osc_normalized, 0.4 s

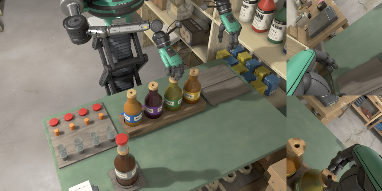R 581 38 233, 0 0 -100, 98 19 0, 14, tips 15 33 123, 24 63 125, 7 62 125, -10 40 66, -21 39 60. L 520 342 257, 0 -1 -100, -100 -7 0, 53, tips 15 -13 124, 24 -80 126, 7 -81 125, -10 -40 66, -22 -40 59. Base. Camera 1367 -438 1043, -65 27 -71, 42 91 -3

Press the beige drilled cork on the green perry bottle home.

[0.010, -0.309, 0.113, -0.002, 0.004, -0.137, 1.00, 0.021, 0.231, -0.100, -0.018, -0.093, -0.036, -0.007, -0.120, -0.053, 0.000, 0.000, -0.019, 0.005, 0.000, -0.019, 0.000, 0.000, 0.000, 0.000, 0.000, 0.000, -0.10, 0.000, 0.000, 0.000, 0.000, 0.000, 0.000, 0.000, 0.000, 0.000, 0.000, 0.000, 0.000, 0.000, 0.000, 0.000, 0.000, 0.000, 0.000]
